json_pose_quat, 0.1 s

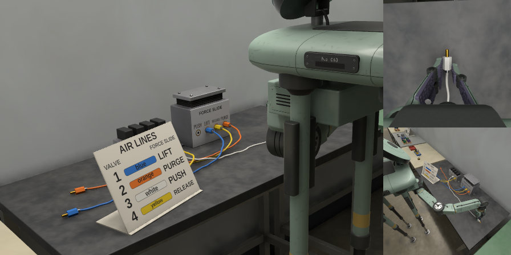R 614 -563 34, -1 -23 -97, -100 3 0, 18. Base. Camera -536 954 593, 75 -60 -29, -64 -77 -7
{"arm": {"position": [0.614, -0.563, 0.034], "rotation": [0.084, 0.690, -0.714, 0.082], "gripper": 0.018}, "base": [0.000, 0.000, 0.000]}

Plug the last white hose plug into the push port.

{"arm": {"position": [0.617, -0.542, 0.059], "rotation": [0.120, 0.708, -0.685, 0.122], "gripper": 0.000}}
